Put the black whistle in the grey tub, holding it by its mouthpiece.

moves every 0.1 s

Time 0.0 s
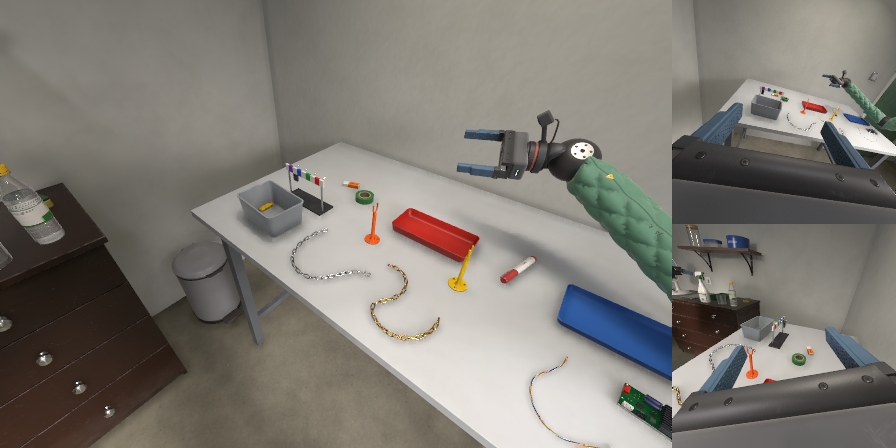C538 R575571414409507541537470588110e672615284 L375562339571507570570494429110e347652218

R500499499 L500499499
R499496498 L499497497
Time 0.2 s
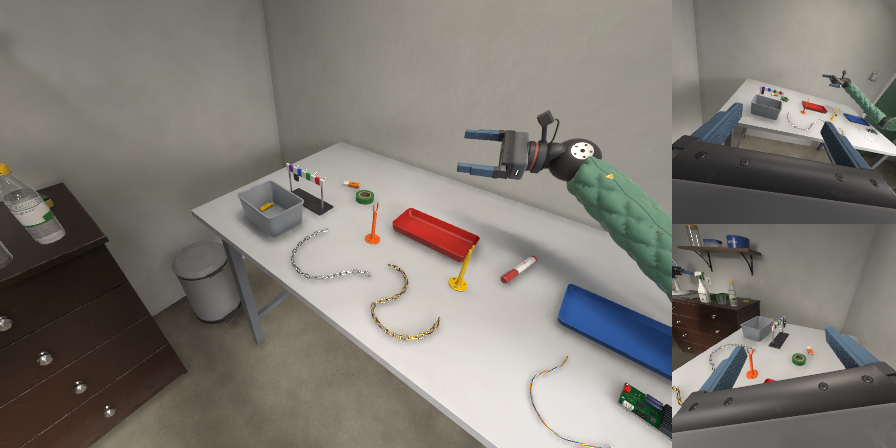C538 R575571414409507541537470588110e672615284 L375562339571507570570494429110e347652218

R500491499e498495503 L500492499e499492502
R501485500e498487503 L501485500e499484502
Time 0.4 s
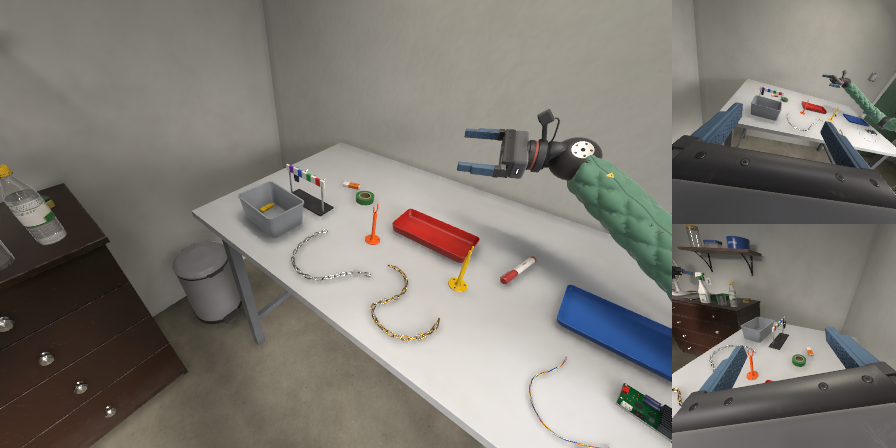C538 R576571414409507541537470588110e672616285 L375562339571507570570494429110e346653218

R501479499e498482503 L501479500e499479501
R501474498e498479504 L501474499e497476503
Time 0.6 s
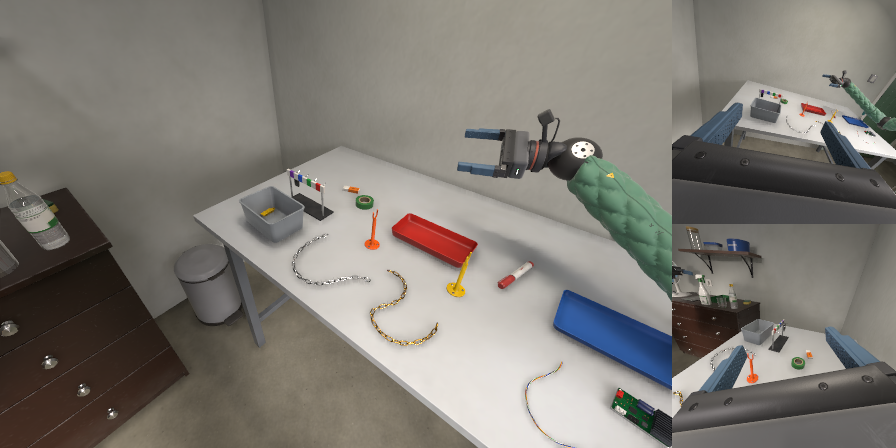C538 R576571414409507541537470588110e672616285 L375562339571507570570494429110e346653218

R500471498e498478505 L500472498e495474504
R500473499e498478504 L500473498e496475503
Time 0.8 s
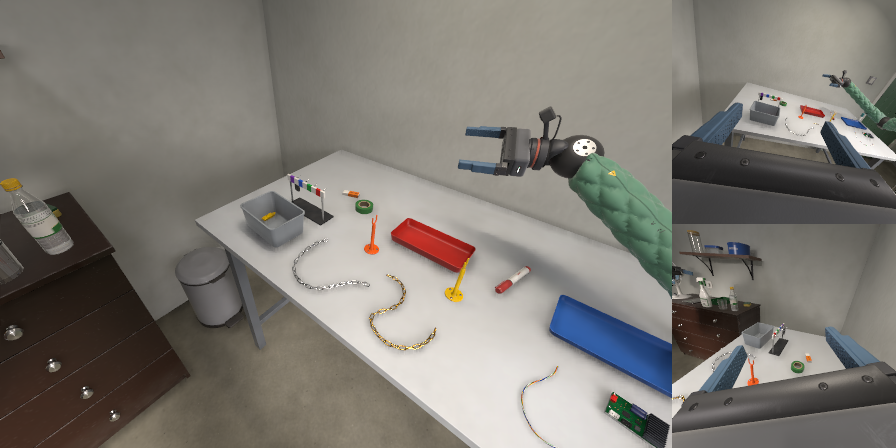C538 R576569414409507541537470588110e672616285 L375560339571507570570494429110e345652219

R500478499e498480503 L500477499e499478502
R501480499e498481502 L500479499e500479501
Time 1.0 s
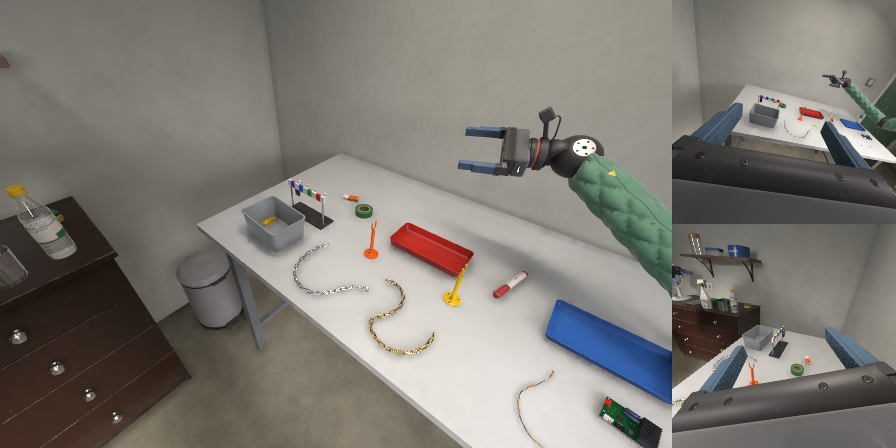C538 R576570414409507541537470588110e672616285 L375560339571507570570494429110e345652219

R501478499e498480503 L500478499e499478501
R500478499e498481503 L500479499e499478501
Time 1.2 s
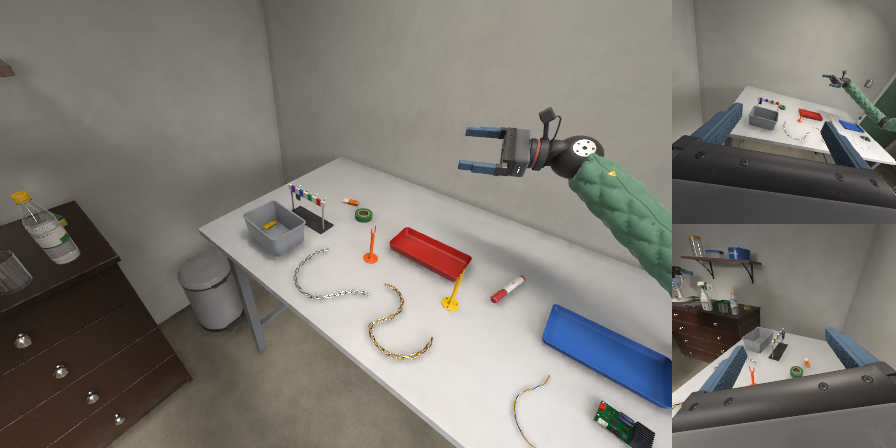C538 R576570414409507541537470588110e672616285 L375560339571507570570494429110e345652219

R500477499e497480504 L500478499e498477502
R500477499e497480503 L500477498e498477502
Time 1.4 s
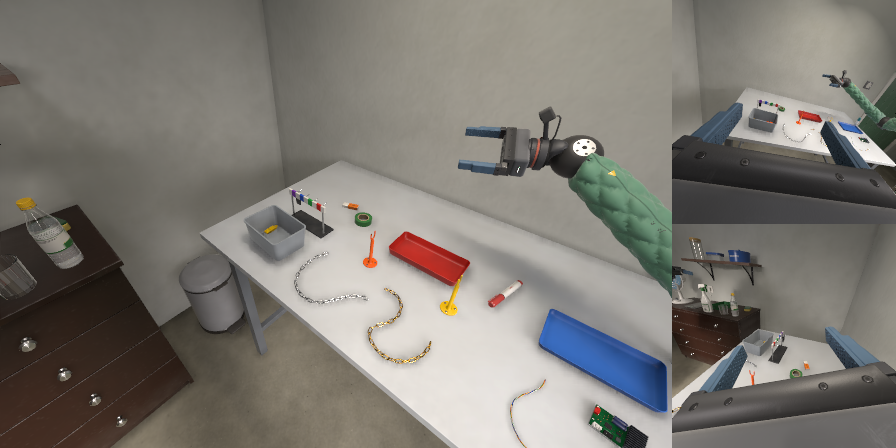C538 R576569414409507541537470588110e672615285 L375560339571507570570494429110e345651219

R500478499e497481503 L500479498e499479501
R500478498e497481503 L501479499e499479502
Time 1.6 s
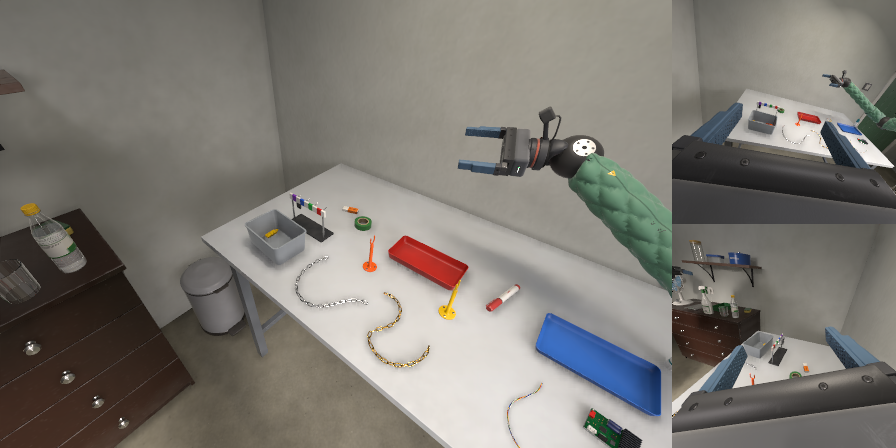C538 R576569414409507541537470588110e672616285 L375560339571507570570494429110e345652219

R500479498e497482503 L501479499e499479501
R501483499e497483502 L500482499e502481500
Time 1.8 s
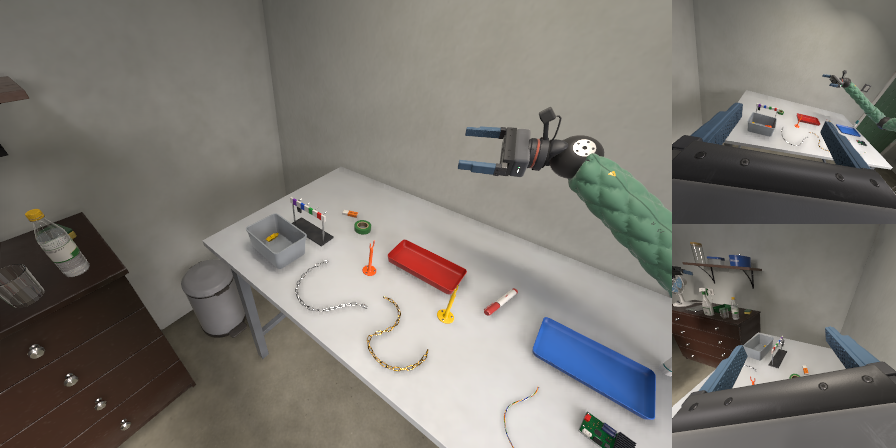C538 R576570414409507541537470588110e672615285 L375560339571507570570494429110e346651219

R501489499e497489502 L500489498e503487499
L500496499
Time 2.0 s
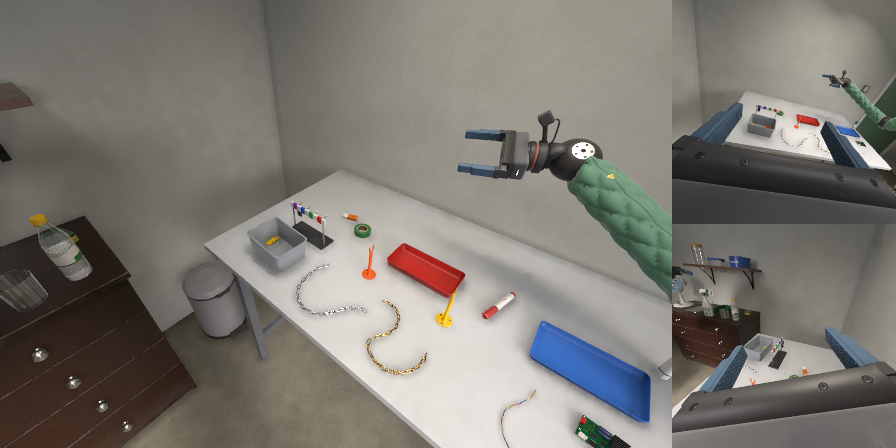C538 R576571414409507541537470588110e672616284 L375562339571507570570494429110e347652218

L500499499
hold
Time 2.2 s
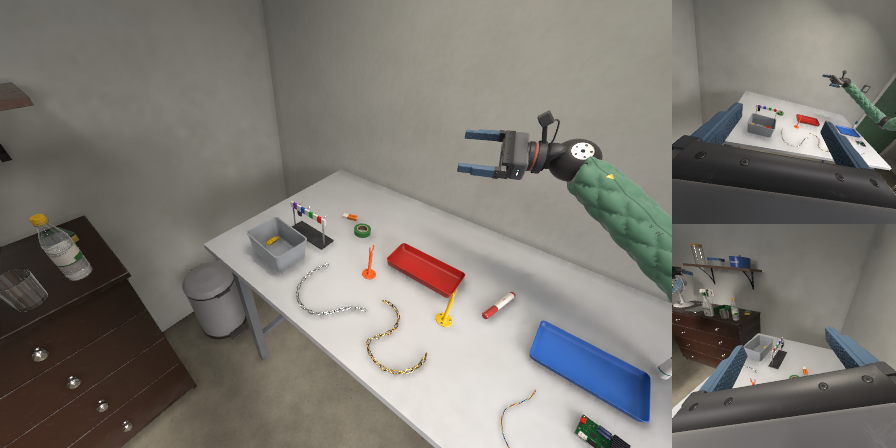C538 R576571414409507541537470588110e671616284 L375562339571507570570494429110e347652218

hold
hold
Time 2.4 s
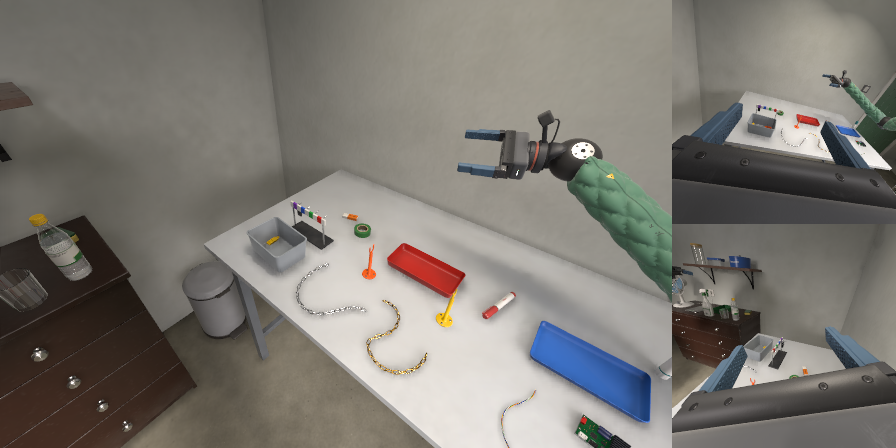C538 R576571414409507541537470588110e672615284 L375562339571507570570494429110e347652218

R492502501498501498500
R482506505496503496488
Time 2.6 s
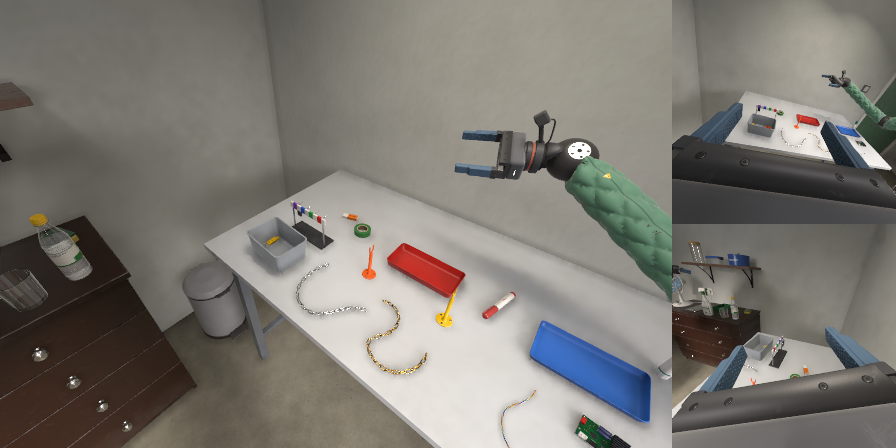C538 R573572415410510542538471588110e672615285 L375562339571507570570494429110e347652218

R471511510493504493500
R462516514491506491479
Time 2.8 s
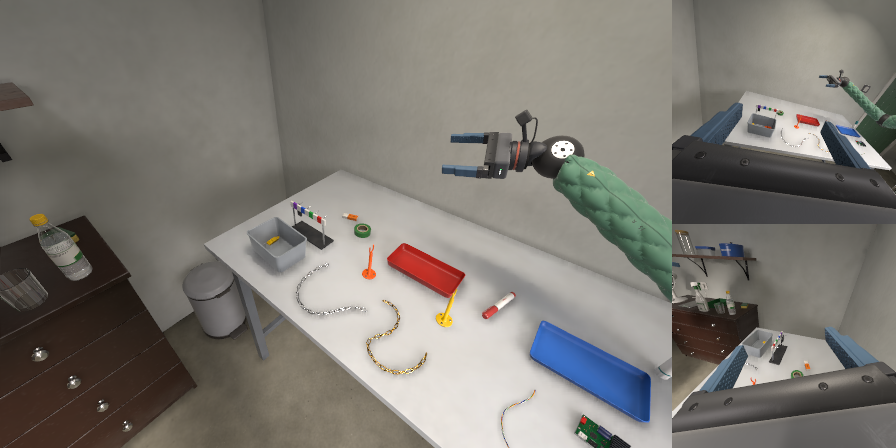C538 R569574417411515543539474588109e671612288 L375562339571507570570494429110e346652218

R456518516490507490500
R453519516489507489492
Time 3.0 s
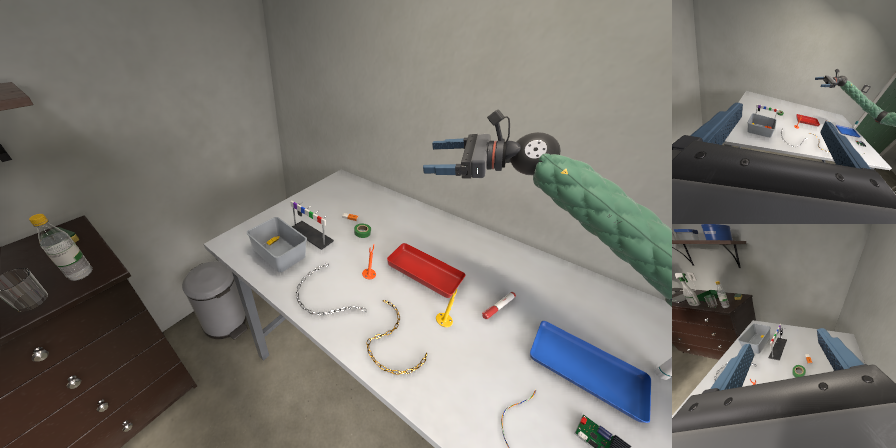C538 R557580421416527546542478588081e670607295 L375562339571507570570494429110e347652218

R453520516488507489500
R452521516488507489491
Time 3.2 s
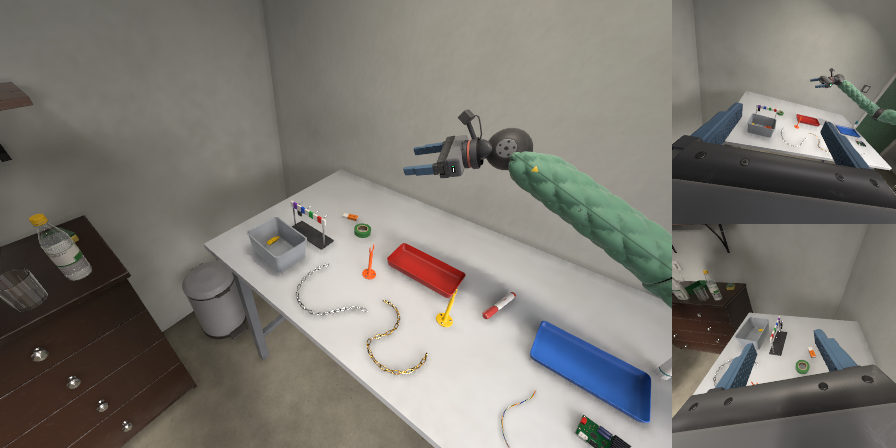C538 R549583424419535547544482588081e667604303 L375562339571507570570494429110e347652218

R454521515489507489500
R454521515489507489491
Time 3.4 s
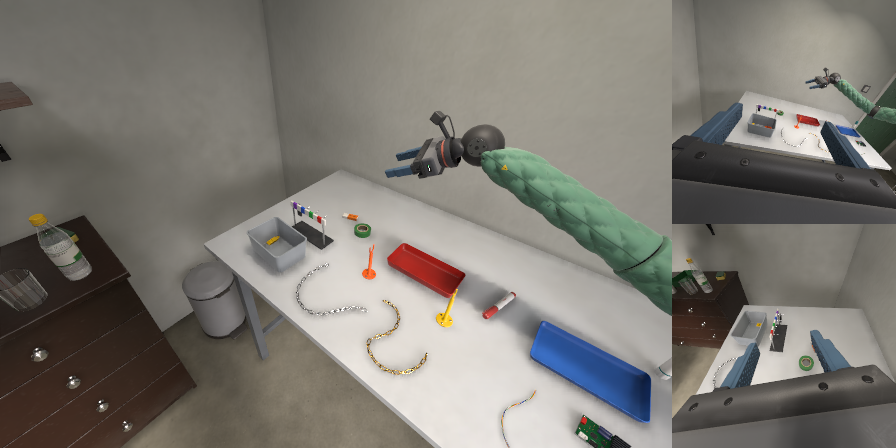C538 R539588428425545548547486587072e661602312 L375562339571507570570494429110e347652218

R455521515489507490500
R456522515489506490492
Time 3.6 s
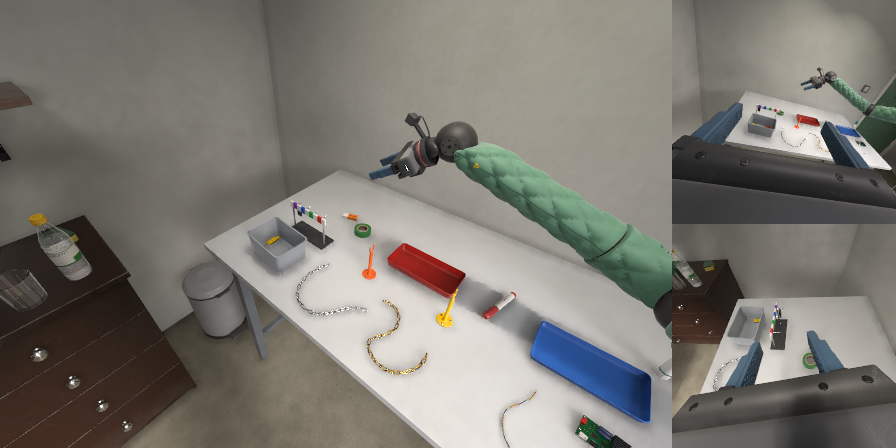C538 R527595432432557547551490585055e653602321 L375562339571507570570494429110e347652218

R455523514490506490500
R457523514490506490491
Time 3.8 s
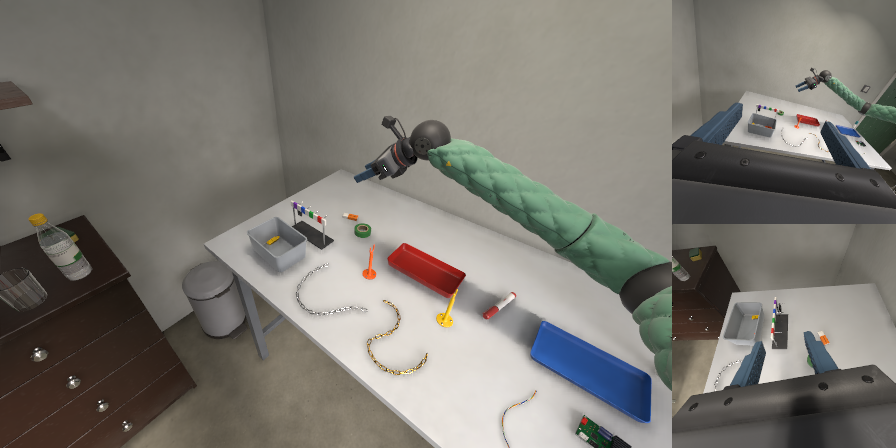C538 R517600435439565545554493584046e645601329 L375562339571507570570494429110e347652217

R456524514490506490500
R457524514491506491491
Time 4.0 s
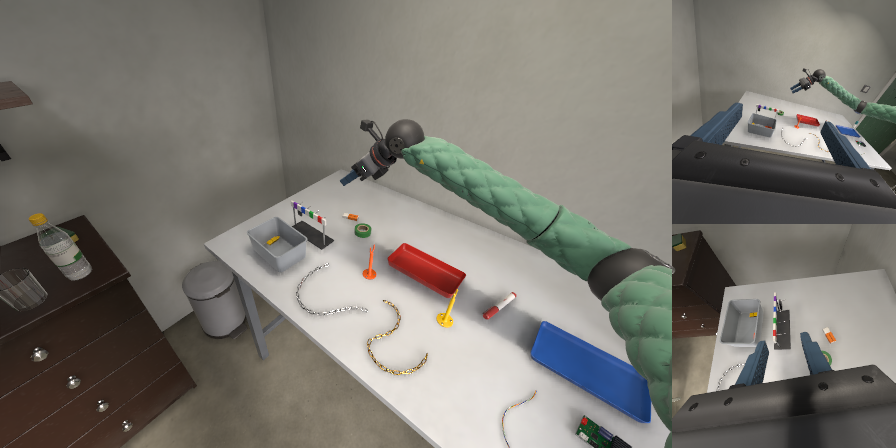C538 R508606439445572542557495582037e635600337 L376562339571507570570494429110e347652217

R457525513491506491500
R458525513491506491491
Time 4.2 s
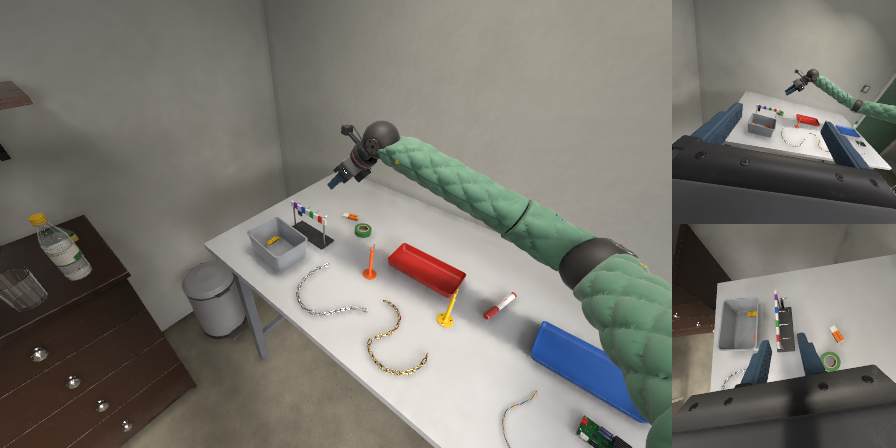C538 R499611442452578539560497580028e625600344 L376562339571507570570494429110e347652217

R459528514491506491500
R462531513491506491500
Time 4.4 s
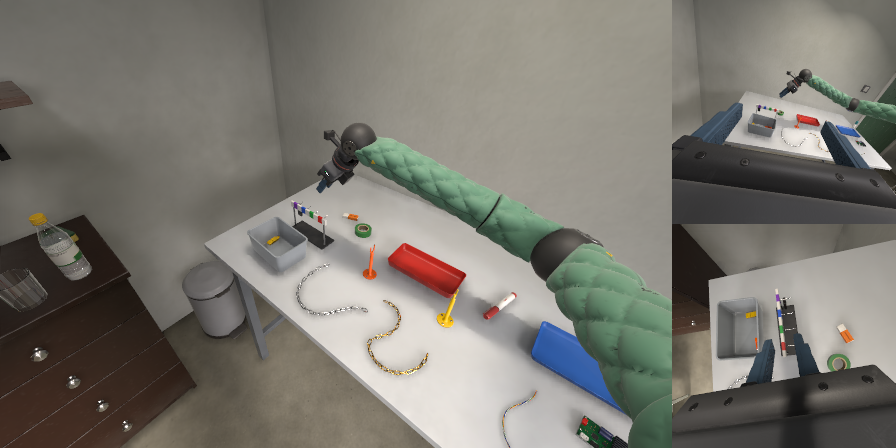C538 R490618445459584535563498577028e614599350 L376562339571507570570494429110e348652217

R470535511492505492500
R480535509494504494500
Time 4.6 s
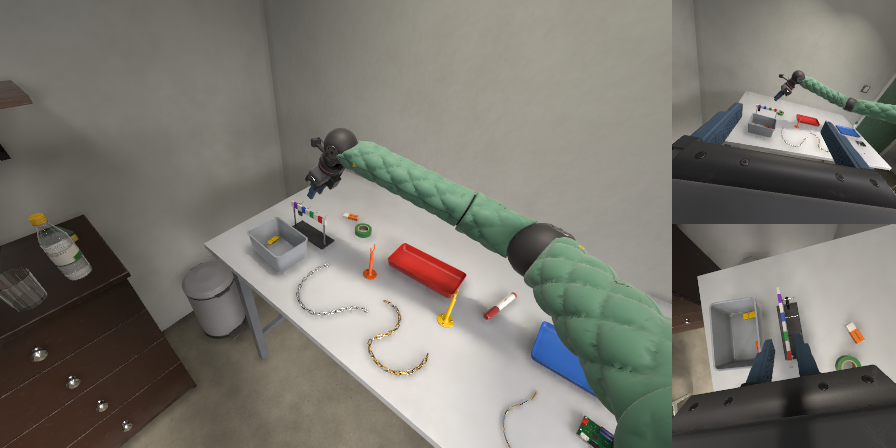C538 R484626448465588532566499575028e604599354 L376562339571507570570494429110e348652217

R489531506495503496500
R496520503497502497500
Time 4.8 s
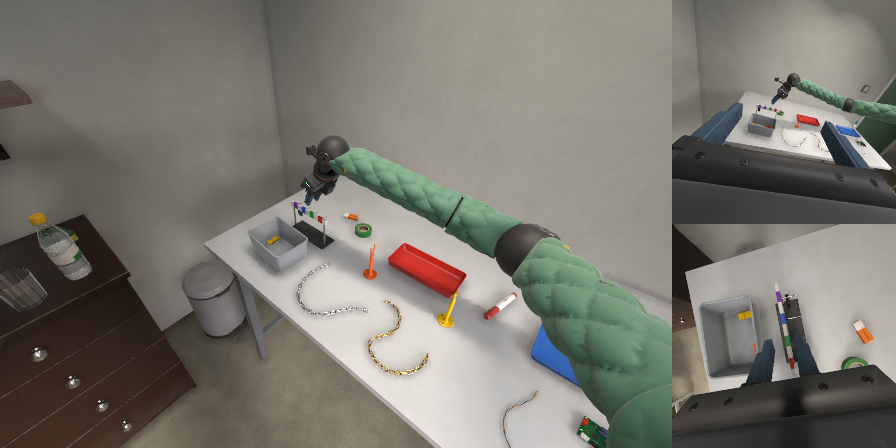C538 R482632449468590529567500574028e599600355 L376562338571507570570494429110e348652217

R499509501
hold
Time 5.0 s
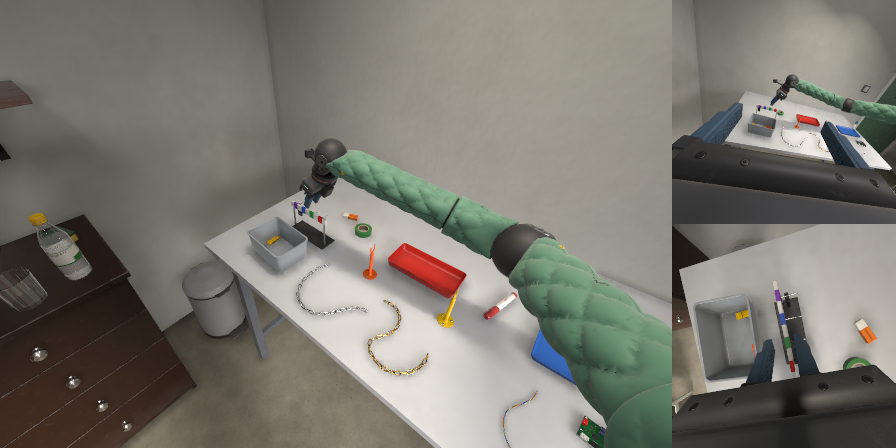C538 R481634449469591529568500574028e597600355 L376562338571507570570494429110e348652217

R501498499
hold
hold
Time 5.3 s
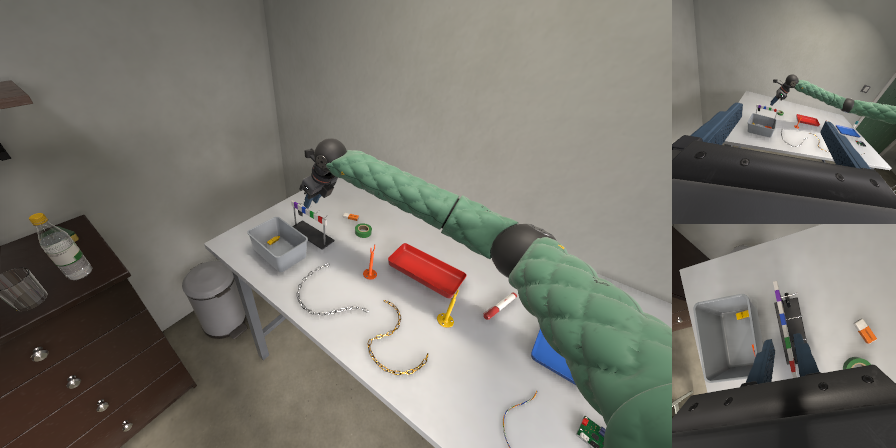C538 R481634449469591529568500574028e597601355 L376562339571507570570494429110e348652217

hold
R502498499
R503497498
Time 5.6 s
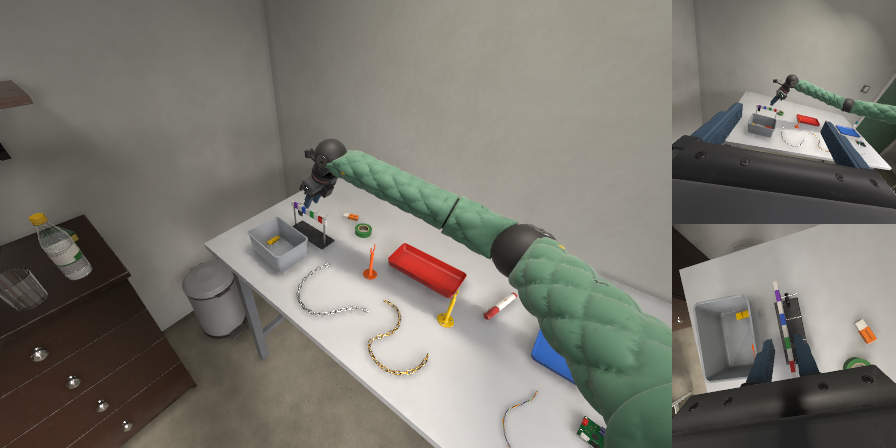C538 R482634449469591529568500574028e597601355 L376562339571507570570494429110e348652217

hold
hold
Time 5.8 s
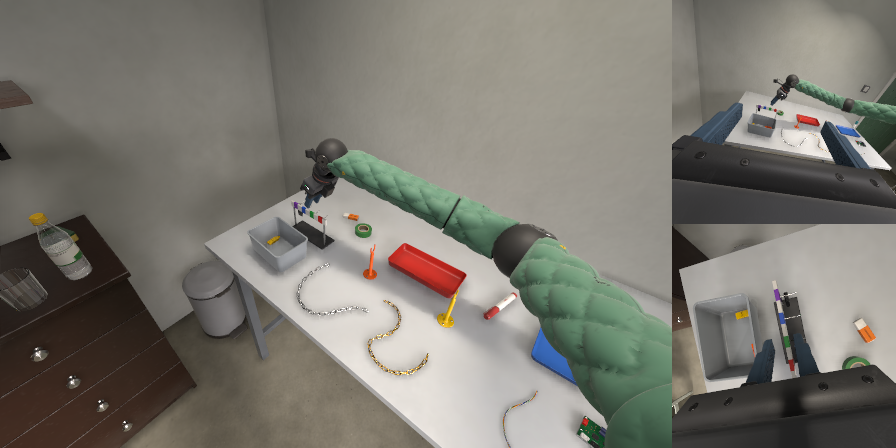C538 R482634449469591529568500573028e598600355 L376562339571507570570494429110e348652217

R501498499
hold
R501499500
R499505501
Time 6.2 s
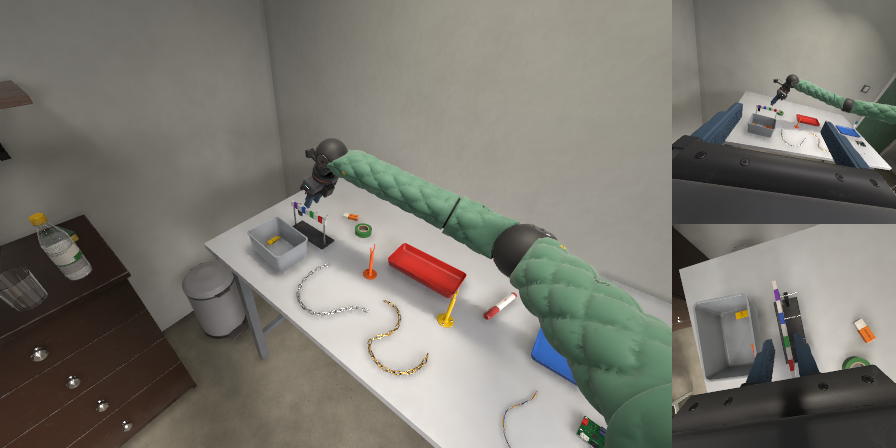C538 R482634449469591529568500574028e597600355 L376562339571507570570494429110e348652217

R497511503
R495516504500501500500
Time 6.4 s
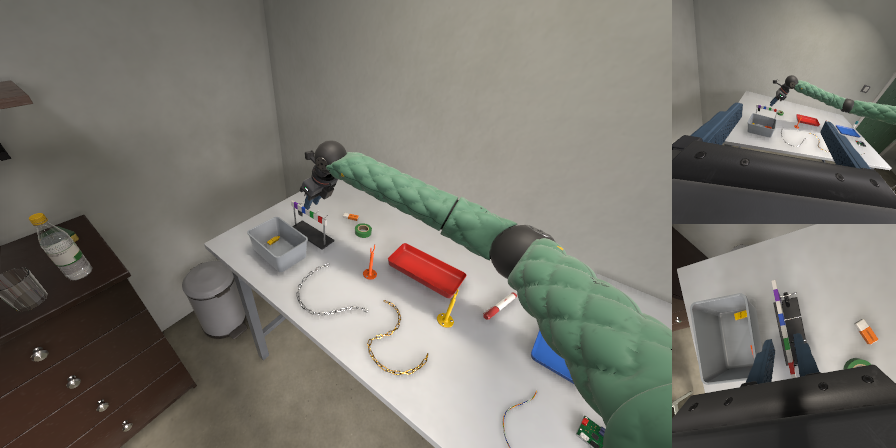C538 R481636450469591529568500574028e596601355 L376562339571507570570494429110e348652217

R494517505
R495515504
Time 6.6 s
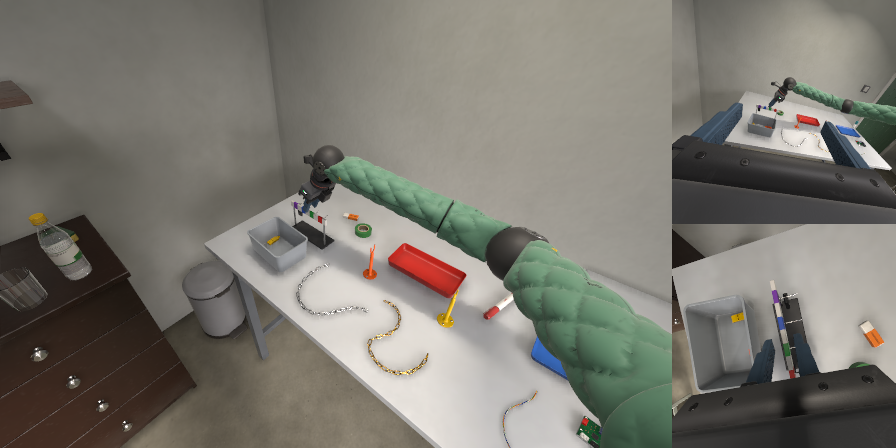C538 R480639451469591529568500573028e594603355 L376562339571507570570494429110e348652217

R496512504
R497511503
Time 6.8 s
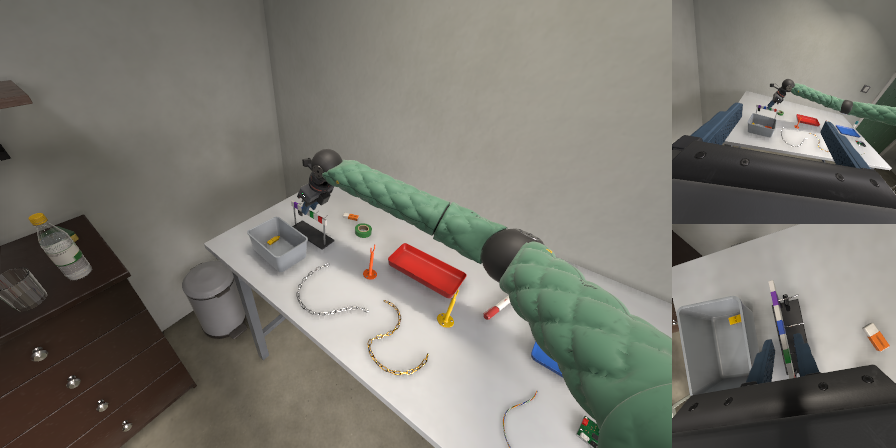C538 R479643452469591529568500573028e592604355 L376562339571507570570494429110e348652217

R498509502
R499504500
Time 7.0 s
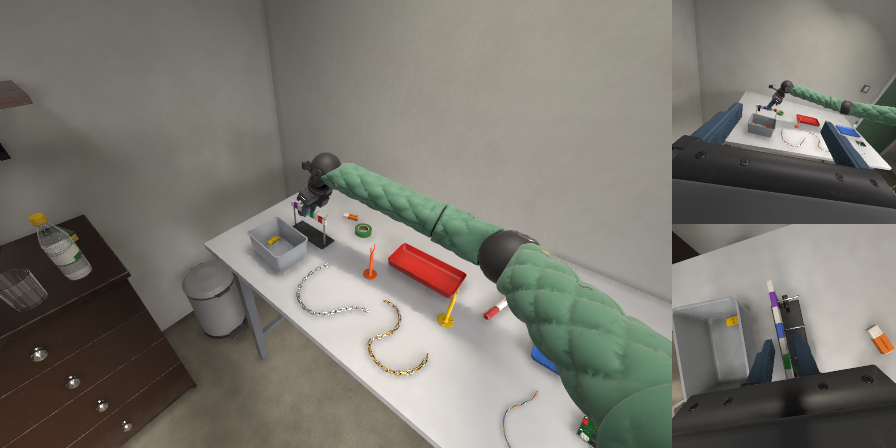C538 R478646453469591529568500573028e591605355 L376562338571507570570494429110e348652217

hold
R501498499500500501472
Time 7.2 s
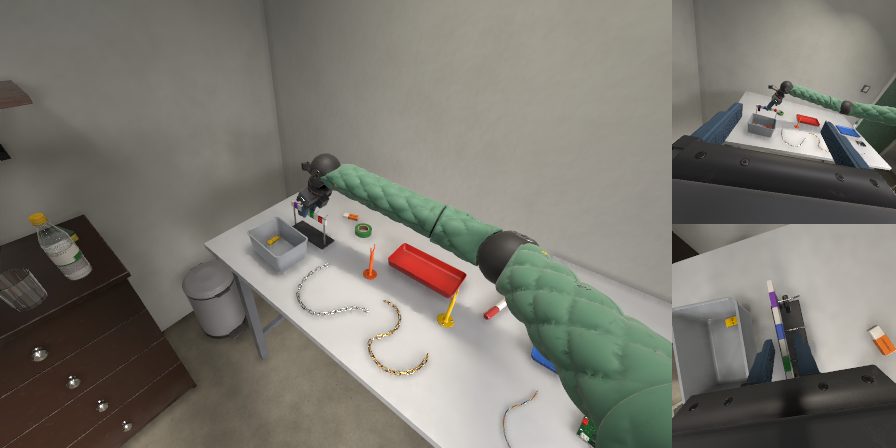C538 R478646453469591529568500573028e591605355 L376562338571507570570494429110e348652217

R501498499
R501499499500500500500
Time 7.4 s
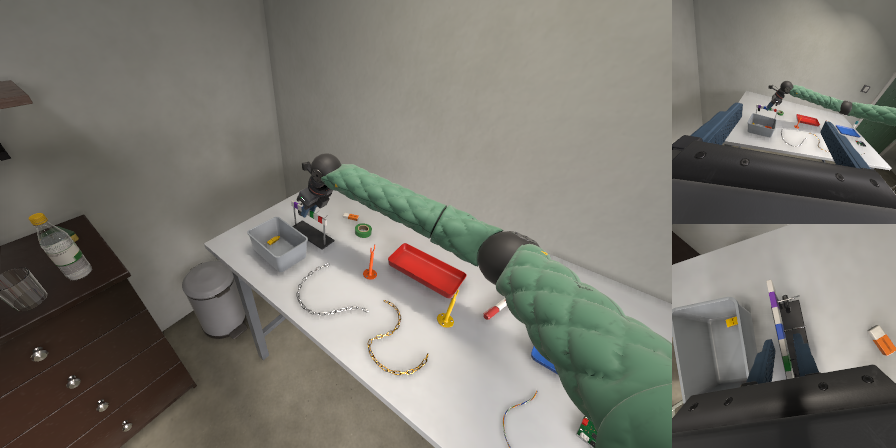C538 R478646453469590529568500573017e591605355 L376562338571507570570494429110e348652217

hold
hold
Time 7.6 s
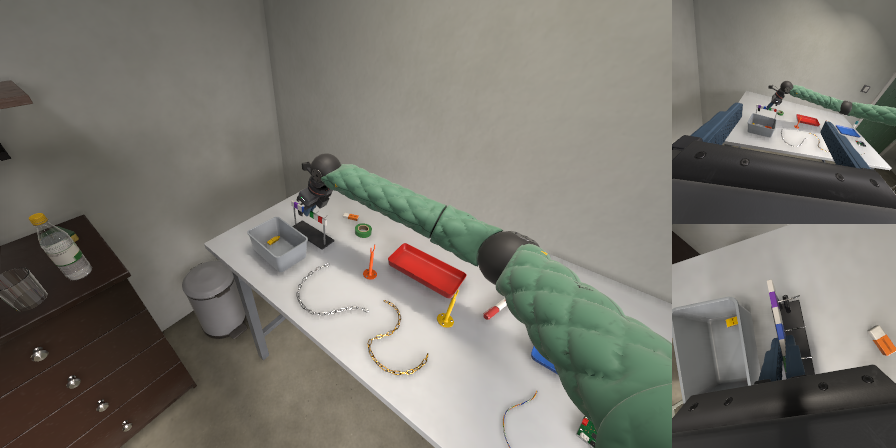C538 R478646453469590529568500573007e591605355 L376562339571507570570494429110e348652217

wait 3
R501498499500502500500
R501498498500505500500
